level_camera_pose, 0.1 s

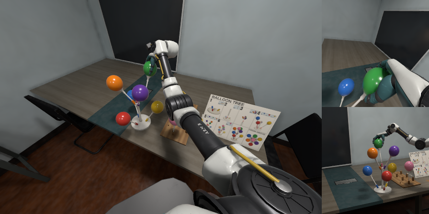R -82 313 701, -43 90 7, -30 -22 93, 81, tips 15 -1 125, 21 94 126, 4 96 125, -13 95 122, -28 91 108. Base. Camera 750, 0 69 72, 100 0 0
R479578425457590507470478593081t500500500i500500500m500500500r500500500l500500500 B500500500

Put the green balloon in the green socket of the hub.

R473577424455589505466478591066t500504500m500498500r500499500
